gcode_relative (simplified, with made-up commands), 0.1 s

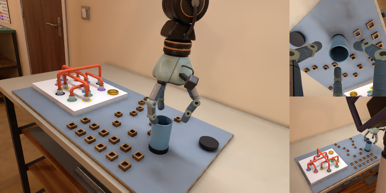R 433 -274 128, 0 0 -100, -42 91 0, 73, tips 0 -45 147, 38 22 146, -38 22 147. Base. Camera 52 -501 362, 72 57 -40, 65 -75 9

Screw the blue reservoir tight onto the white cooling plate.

G91 G1 X1.2 Y2.6 Z-0.5 A0.0 B0.0 C0.0 S72.7
